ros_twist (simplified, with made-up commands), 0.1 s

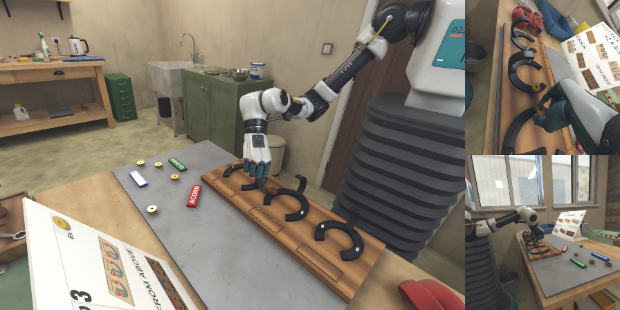R 453 -294 56, 0 0 -100, 63 78 0, 13, tips 17 27 124, 15 64 126, 7 45 70, -10 41 61, -22 41 56. Base. Camera 910 15 447, -64 -59 -50, -70 71 5

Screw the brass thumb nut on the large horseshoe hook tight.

twist: {linear: {x: 0.000, y: 0.000, z: 0.000}, angular: {x: 0.00, y: 0.00, z: 0.00}}
gripper: {position: 0.015}
thumb: {thumb_x: -0.056, thumb_y: 0.014, thumb_z: -0.003}
index: {index_x: 0.053, index_y: -0.011, index_z: 0.000}
middle: {middle_x: 0.000, middle_y: 0.000, middle_z: 0.000}
ring: {ring_x: 0.000, ring_y: 0.000, ring_z: 0.000}
little: {little_x: 0.000, little_y: 0.000, little_z: 0.000}
cmd_vel: {linear: {x: 0.000, y: 0.000}, angular: {z: 0.00}}
